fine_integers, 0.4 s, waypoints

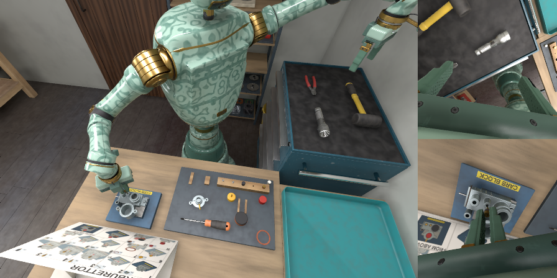R 194 -522 133, 0 0 -100, 25 97 0, 9. L 458 361 476, 0 0 -100, 0 -100 0, 110. Base. Camera 637 -446 867, -48 36 -80, 60 80 0
19443,-52244,13301,4015,31119,-26,920,45778,36096,47617,31404,19,38,11000,0,0,0

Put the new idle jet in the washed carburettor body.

19469,-52219,12392,4004,31109,-81,10,45788,36100,47612,31403,19,35,11000,2,3,1
